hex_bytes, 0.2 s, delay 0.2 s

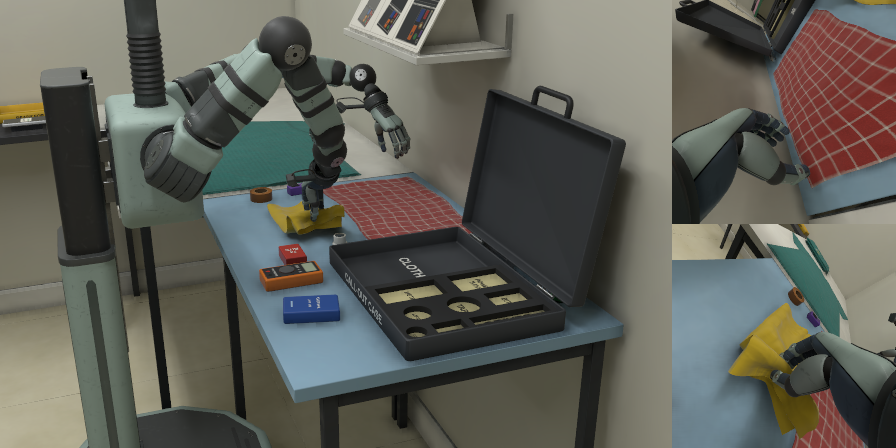R -66 639 1659, 0 100 -1, -31 1 95, 0, tips 13 36 102, 18 48 105, 4 49 105, -11 44 103. L 126 592 1994, 15 98 9, -54 0 84, 49, tips 12 -9 104, 18 -70 105, 3 -70 105, -11 -70 102. Base. Camera 1484, -1 37 93, 100 2 0

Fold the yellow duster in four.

80089479C84F810819FFF800800800800800800800800800800800800800800800800800800660800800800800800800800800800800800800800800800
